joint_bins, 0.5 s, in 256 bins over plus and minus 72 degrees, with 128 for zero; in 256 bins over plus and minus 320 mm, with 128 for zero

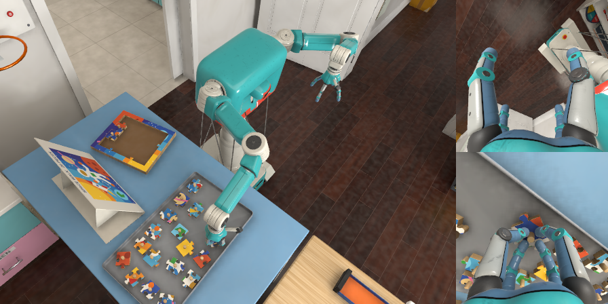R joints 96 29 124 78 -99 -75 12, 411 -631 32, 0 1 -100, -13 -99 -1, 18, tips 0 -15 123, 16 0 123, 0 16 123, -17 0 123. L joints 81 59 -43 122 -75 110 -7, 369 205 211, 0 0 -100, 0 -100 0, 126, tips 0 73 123, 73 0 123, 0 -73 123, -73 0 123. Torso joints 326. Base. Camera 696 -984 1277, -34 47 -82, 76 64 5

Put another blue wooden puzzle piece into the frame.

128 128 128 128 128 128 128 0 128 131 128 125 128 128 128 126 128 132 128 128 128 128 128 128 128 128 128 255 128 128 128 128 128 128 128 128 128 128 128 128 128 128 128 128
